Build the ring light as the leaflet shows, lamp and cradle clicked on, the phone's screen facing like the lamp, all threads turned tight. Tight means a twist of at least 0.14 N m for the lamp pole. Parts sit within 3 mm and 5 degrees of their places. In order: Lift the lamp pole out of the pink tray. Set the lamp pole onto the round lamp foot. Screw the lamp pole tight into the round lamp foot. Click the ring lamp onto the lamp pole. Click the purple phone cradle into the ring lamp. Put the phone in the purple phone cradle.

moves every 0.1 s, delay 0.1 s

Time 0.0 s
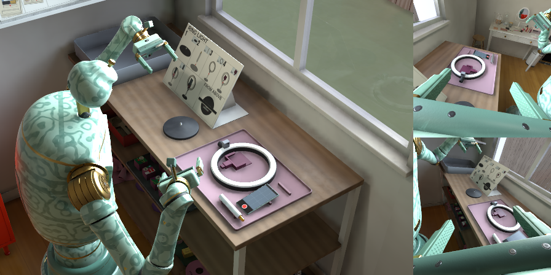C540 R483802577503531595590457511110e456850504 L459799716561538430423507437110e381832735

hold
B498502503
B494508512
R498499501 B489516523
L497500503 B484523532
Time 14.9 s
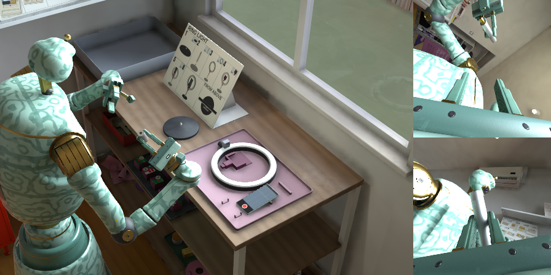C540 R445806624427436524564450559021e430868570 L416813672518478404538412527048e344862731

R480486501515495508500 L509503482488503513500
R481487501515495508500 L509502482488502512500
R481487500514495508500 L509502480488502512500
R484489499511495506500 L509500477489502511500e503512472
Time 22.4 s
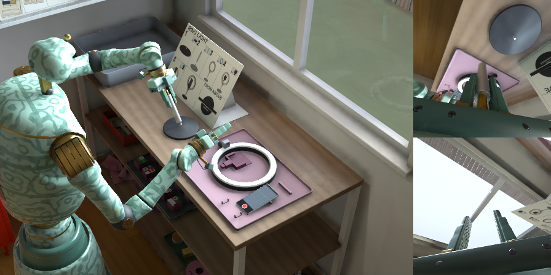C540 R520833665574485565462570560042e428870586 L467835702533591476559500581022e388811744

R502519508498496518500 L509508526509492514500
R501518507497496518500 L509507526509492514500
R499519506497496519500 L508507526509493514500
R498518505496497518500 L509511521508494512500
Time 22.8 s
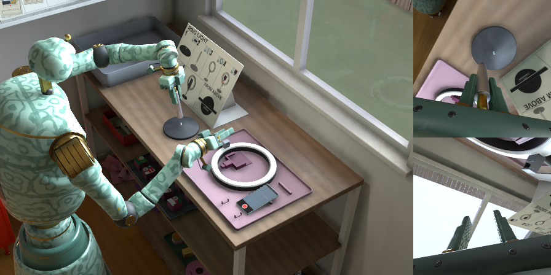C540 R521842668572508569440558555042e430869589 L472839714513599491549501587022e396801737

R496518505496497518500 L512516511506496508500
R495517505496497518500 L511518503503498503500
R494516503495497518500 L507515498
R493515503494497518500 L504509497501500500500
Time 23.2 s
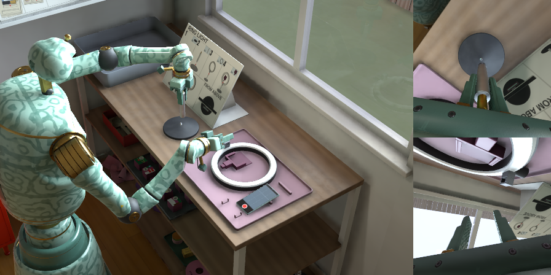C540 R520851670563531571424542549042e433867592 L476846720500600500543500590022e404798726

R492515501494498517500e508494510
R492514500494498517500 L500500499
R491512499493498517500
R491510498492498517500
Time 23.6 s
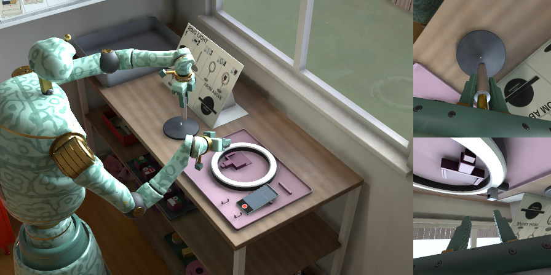C540 R516857671550552569413524544042e437864596 L477848719500600501543499590022e405799724

R490509496491498516500
R491508493489499515500
R492506491488499515500
R493503492489499513500
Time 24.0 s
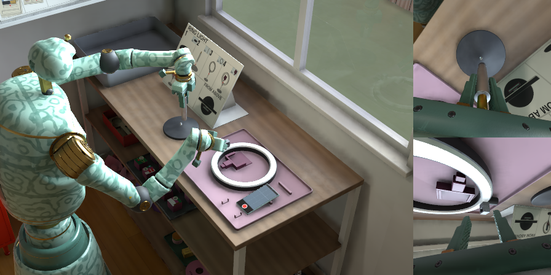C540 R512862668532574560409507540042e445858600 L477848719500600500543500590022e405799724

R495501493491499510500
R497501495495500506500
R498500497498500502500
hold
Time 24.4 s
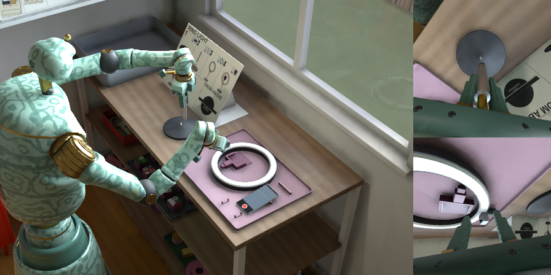C540 R511863665522583551408500539042e448855602 L477848719500600500543500590022e405799724

R500499500
Re499499504
hold
hold
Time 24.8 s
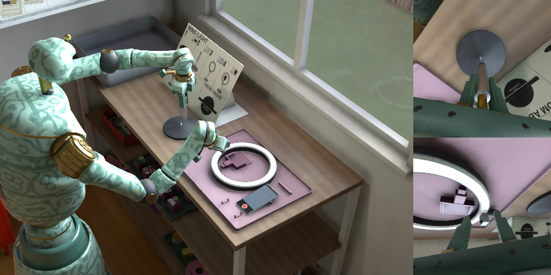C540 R511863665521583551408500539042e448855603 L477848719500600500543500590022e405799724

hold
hold
L499498499
hold
L500498500
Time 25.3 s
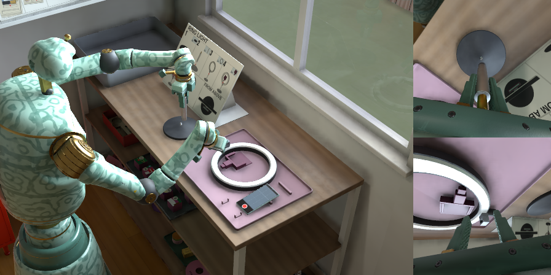C540 R511863665521583551408500539042e447855603 L477848719500600500543500590022e405799724

hold
hold
L496501500
L492504500
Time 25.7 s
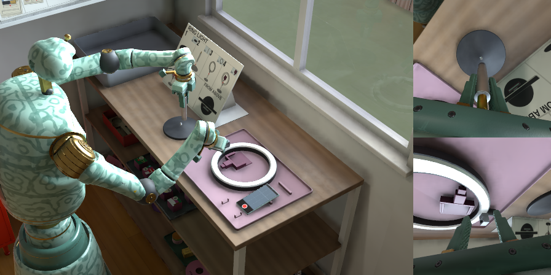C540 R511863665521583551408500539042e447855603 L477848719500600500543500590022e405799724

L491506500
L491506500
L493504500
L495502500
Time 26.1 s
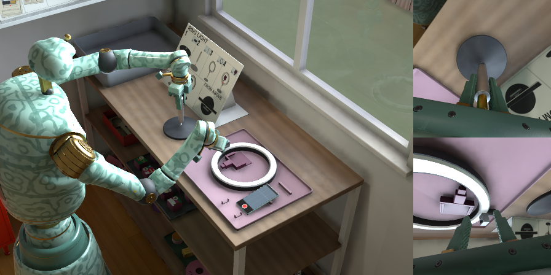C540 R511863665521583551408500539042e447855603 L474851719500600501543499590022e402801729

L497502500
L499503500
L499505500
L499506500
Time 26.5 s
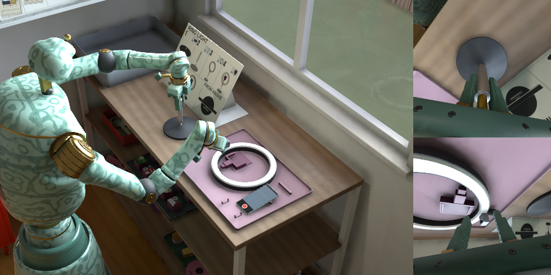C540 R511863665521583551408500539042e447855603 L473852719500600500543500590022e401803730

hold
hold
L500503500
hold
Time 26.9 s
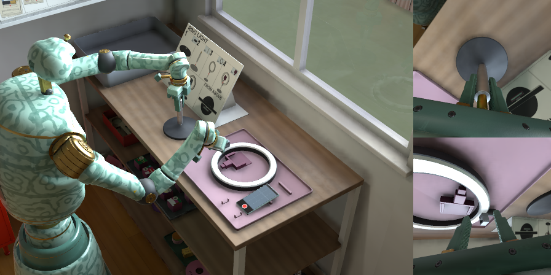C540 R510863665522583551408500539042e447855603 L473853719500600500543500590022e401803730

L500502500
L500498500
L500493500
L499492500
hold
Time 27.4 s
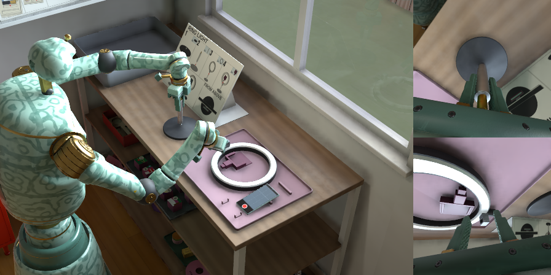C540 R511863665521583551408500539042e447855603 L473852720500600500543500590022e401802730

hold
hold
L500500499
L500500498
L499501499
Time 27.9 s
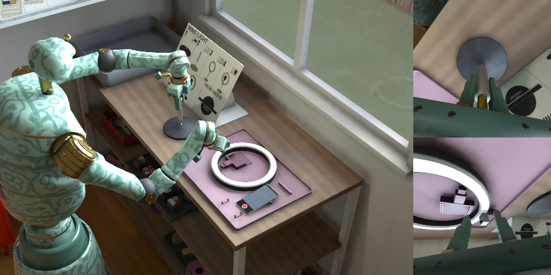C540 R511863665522583551408500539042e447855603 L473851719500600500543500590022e402802730

L499503500
L499505500
L500505499
L500503499
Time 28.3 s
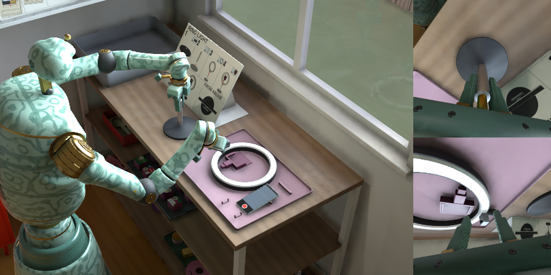C540 R511863665522583551408500539042e447855603 L473853719500600501543500590022e401803730

hold
hold
L500498500
L500493500
L499493500
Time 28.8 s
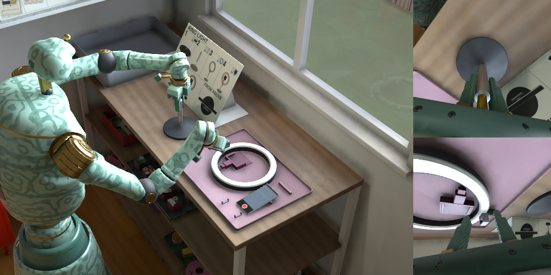C540 R510863665521583551408500539042e447855603 L473853719500600501543499590022e402803730

L499496499
hold
hold
L499499501
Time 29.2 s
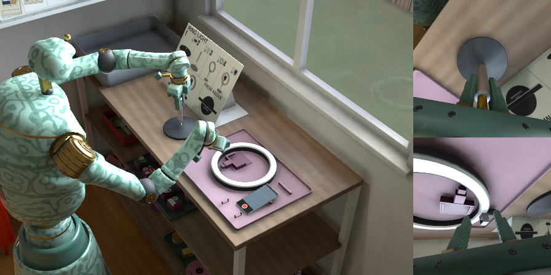C540 R511863665522583551408500539042e447855603 L473851719500600500543500590022e402802730

hold
L499501501
L499503500
L499505500
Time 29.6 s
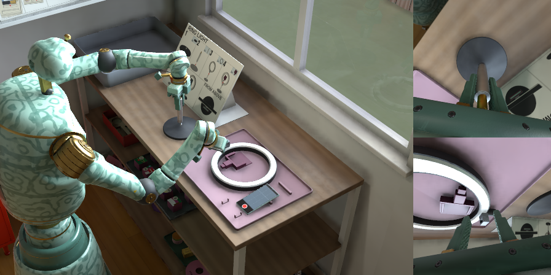C540 R511863665522583551408500539042e447855603 L473852720500600500543500590022e401803730

L499506499
hold
hold
L500503500
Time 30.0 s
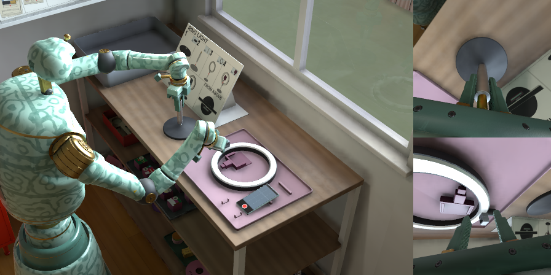C540 R510862665522583551408500539042e447855603 L473853720501600501543499590022e401803730

hold
hold
L500498499
L500493499
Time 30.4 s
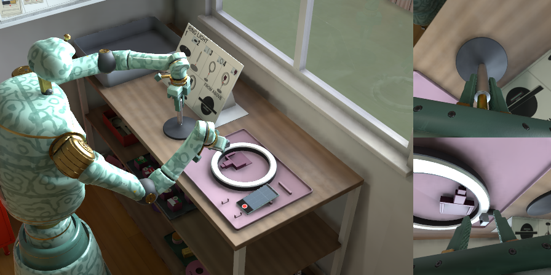C540 R510863665522583551408500539042e447855603 L473853720500600501543499590022e401803730

L499493500
hold
hold
L500499499
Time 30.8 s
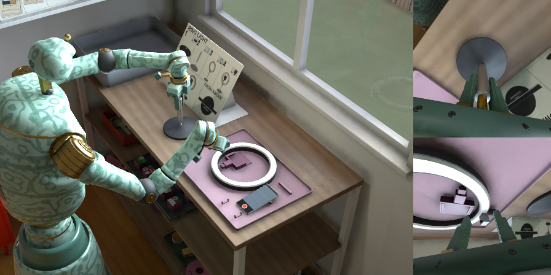C540 R511863665522583551408500539042e447855603 L473851720500600501543500590022e401802731

hold
hold
L500499499
L500499498
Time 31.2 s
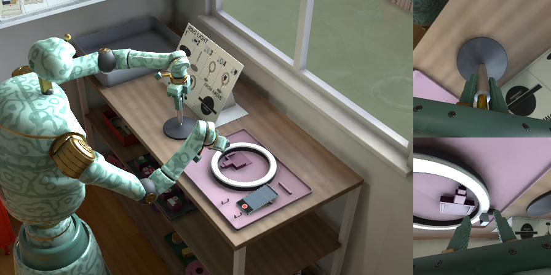C540 R511863665522583551408500539042e447855603 L473851719500600500543500590022e401802730

L499501498
L499503499
L499505500
L500505500
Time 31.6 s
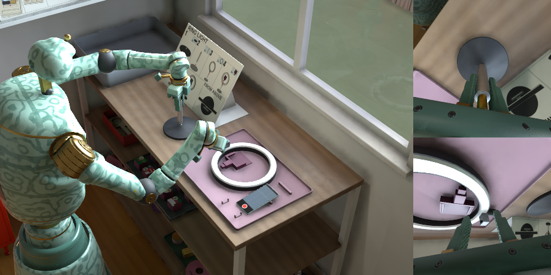C540 R511863665521583551408500539042e447855603 L473853719500600500543500590022e402803730

L500503500
hold
hold
L500497500
L500493500
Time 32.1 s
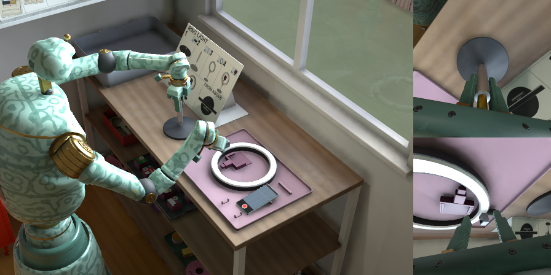C540 R510863665522583551408500539042e447855603 L473853719500600501543500590022e402803730

L499493500
hold
hold
hold
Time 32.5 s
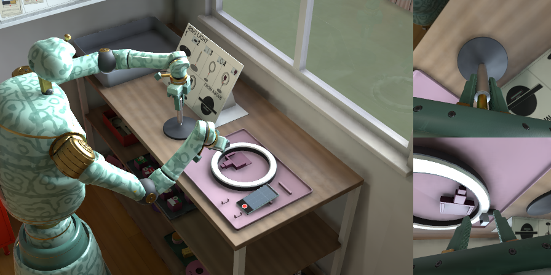C540 R511863665522583551408500539042e447855603 L473851719500600500543500590022e402802730

L501499500
L501499501
L501500501
L500503501
